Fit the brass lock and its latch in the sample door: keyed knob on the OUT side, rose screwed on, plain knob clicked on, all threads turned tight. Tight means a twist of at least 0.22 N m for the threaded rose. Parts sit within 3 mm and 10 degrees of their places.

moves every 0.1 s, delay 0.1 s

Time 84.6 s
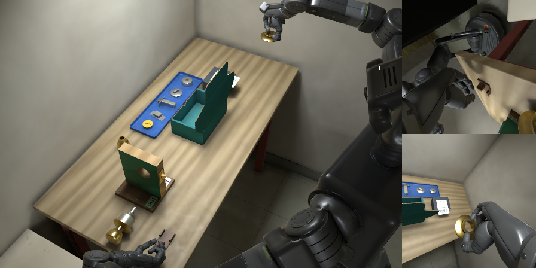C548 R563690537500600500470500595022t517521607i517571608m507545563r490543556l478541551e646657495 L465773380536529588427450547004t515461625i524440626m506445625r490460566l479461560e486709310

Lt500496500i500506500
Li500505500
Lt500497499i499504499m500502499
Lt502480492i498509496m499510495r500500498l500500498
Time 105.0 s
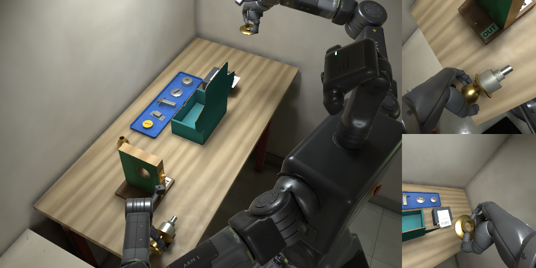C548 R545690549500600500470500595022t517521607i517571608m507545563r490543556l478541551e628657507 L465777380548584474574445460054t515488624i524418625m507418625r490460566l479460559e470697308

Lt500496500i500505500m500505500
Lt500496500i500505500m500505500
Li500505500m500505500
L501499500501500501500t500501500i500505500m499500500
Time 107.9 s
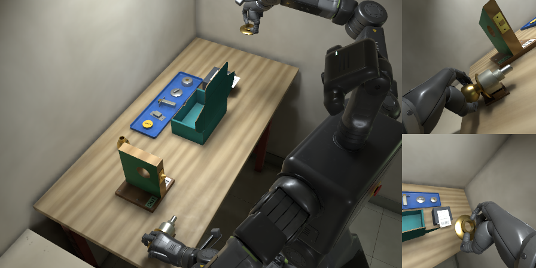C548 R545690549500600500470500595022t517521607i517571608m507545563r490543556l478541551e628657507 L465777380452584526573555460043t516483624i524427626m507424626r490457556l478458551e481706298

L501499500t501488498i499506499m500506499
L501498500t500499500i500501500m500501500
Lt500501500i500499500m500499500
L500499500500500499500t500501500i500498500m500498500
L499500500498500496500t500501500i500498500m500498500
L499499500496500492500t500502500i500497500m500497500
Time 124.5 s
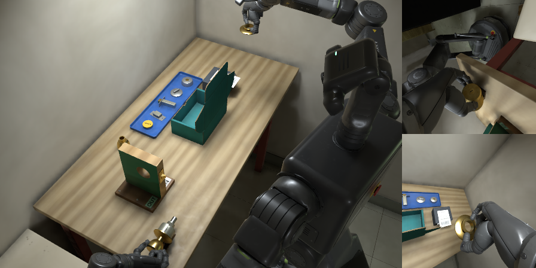C548 R545690549500600500470500595022t517521607i517571608m507545563r490543556l478541551e628657507 L464776378522539589425448541042t516482624i524424625m506426625r490457556l478458551e491720297

L502500499509500517500
L502500499510500517500
L502499499510500517500
L501497499509500517500
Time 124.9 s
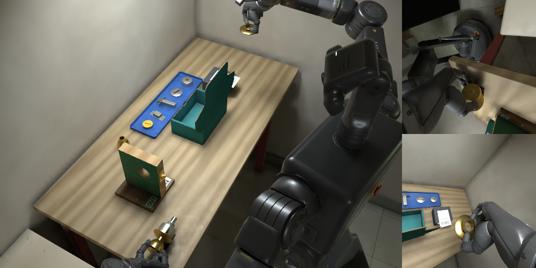C548 R545690549500600500470500595022t517521607i517571608m507545563r490543556l478541551e628657507 L464776378514531594439428533042t516482624i524424625m506426625r490457556l478458551e497719291

L501496499509500518500
L501495500510500518500
L500494500510499517500
L500493499510499517500
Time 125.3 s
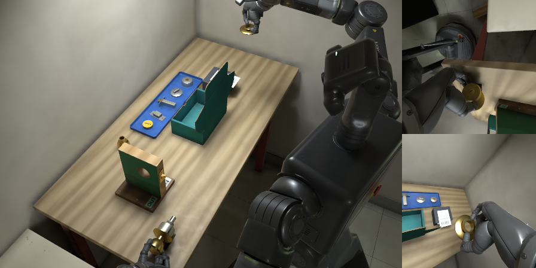C548 R545690549500600500470500595022t517521607i517571608m507545563r490543556l478541551e628657507 L464775378507521597459412522042t516481624i525424625m506426625r490457556l478458551e506719286

L501493499510500517500
L502492500510500517500
L501491500510500516500
L500489500510499516500
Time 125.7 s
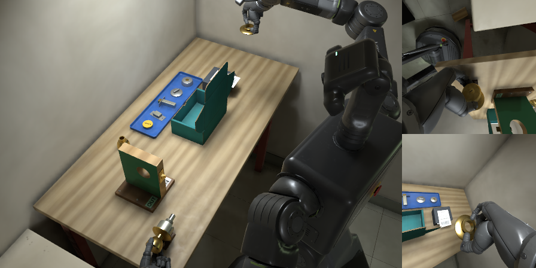C548 R545689549500600500470500595022t517521607i517571608m507545563r490543556l478541551e628657507 L464771378503510599480403510042t515481624i525424625m506426625r490457556l478458551e516723283

L500489500509500515500i496533489
L501490500507500512500
L501493500505500508500
hold
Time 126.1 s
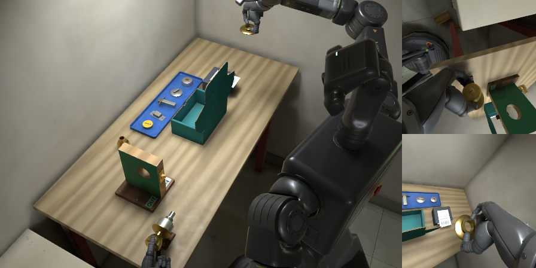C548 R546689549500600500470500595022t517521607i517571608m507545563r490543556l478541551e628657507 L464768377502501600497400501041t514481624i526424625m506426625r490457556l478458551e524726283

hold
L500499501
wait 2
L500499500501500500500t510444471i494533489
L499498500
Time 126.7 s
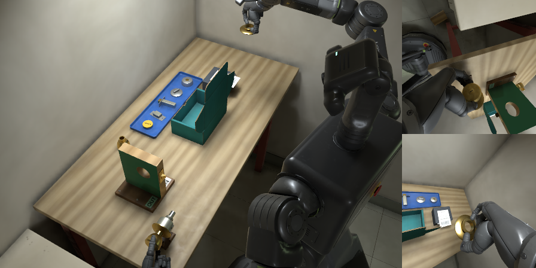C548 R546689549500600500470500595022t517521607i517571608m507545563r490543556l478541551e628657507 L464767377502500600498400500041t514481624i526424625m506426625r490457556l478458551e525726283

L497496502
L495493504501500500500
L490490506501500501500
L484487509502500502500
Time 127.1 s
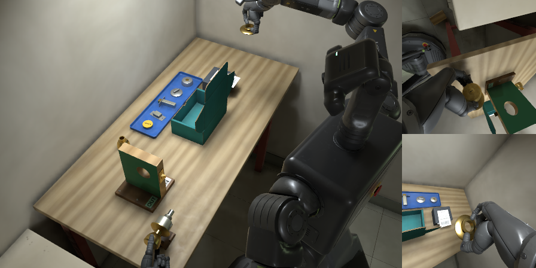C548 R546689549500600500470500595022t517521607i517571608m507545563r490543556l478541551e628657507 L463766378502499600498400499041t516481624i526424625m506426625r490457556l478458551e523726283

L477485513503501504500
L473485516504501504500
L470486518504501505500
L469488520504500505500
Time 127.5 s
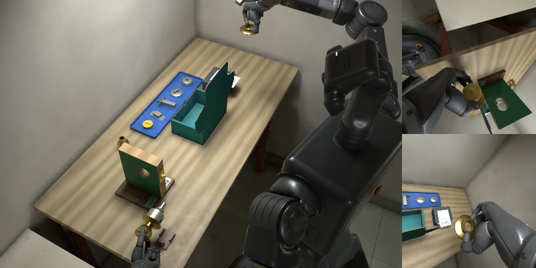C548 R546689549500600500470500595022t517521607i517571608m507545563r490543556l478541551e628657507 L454760383503495600503400495041t516481624i526424625m506426625r490457556l478458551e515728288

L469490522504500505500
L470491524504500505500
L473492525503500505500
L477493526503500505500
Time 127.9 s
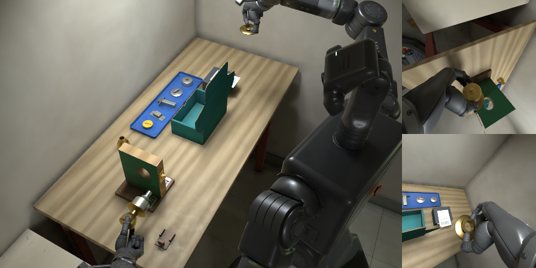C548 R545690549500600500470500595022t517521607i517571608m507545563r490543556l478541551e628657507 L442757392504491599510401490041t516481624i526424625m506426625r490457556l478458551e505731296

L484494524503500504500
L489495520i495534488m500528488
L495497514501500501500
Rt501504499 L498498509
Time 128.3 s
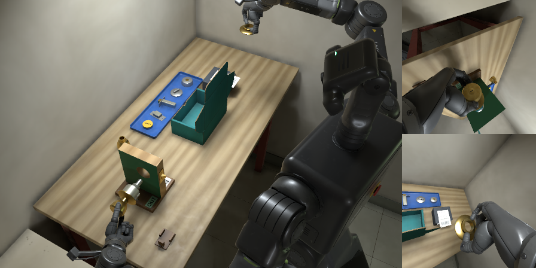C548 R545690549500600500470500595022t517521607i517571608m507545563r490543556l478541551e628657507 L436755401505488599515402487042t516482624i527424625m508426625r490457556l478458551e500734303

L501499505t508444470m496527489
hold
L501498500
hold
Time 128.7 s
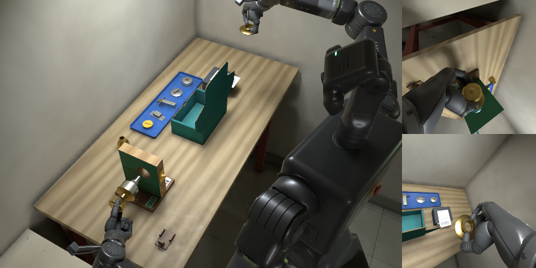C548 R545690549500600500470500595022t517521607i517571608m507545563r490543556l478541551e628657507 L435755403505488599515402487041t516482624i527425625m507426625r490457556l478458551e500734304

hold
hold
L501499500501500500500
hold
Lt510444470i493534488 B500500501
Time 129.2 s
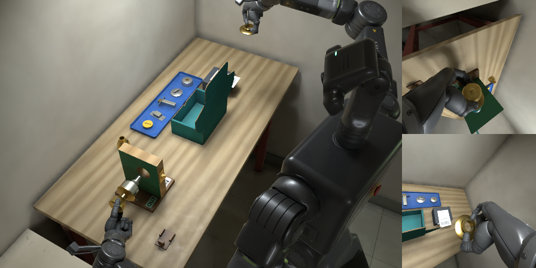C548 R545690549500600500470500595022t517521607i517571608m507545563r490543556l478541551e628657507 L436755403505488599515402487041t516481624i527425625m507426625r490457556l478458551e500734304

L500498501 B501499502
L501498503 B501499504
L501498504500501500500 B501499504
L501499505 B500499505
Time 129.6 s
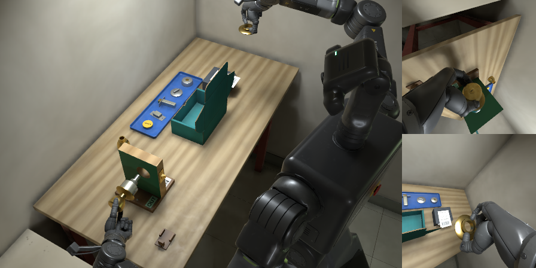C548 R544690549500600500469500595022t517521607i517571608m507545563r490543556l478541551e627657508 L435755403505488599515402487041t521482624i525424625m506427625r490457556l478458551e500734304

L501499504500502500500 B501499506
L501499505 B501499507
L501498506501502500500t503444471 B501498508
L501498507 B501498509
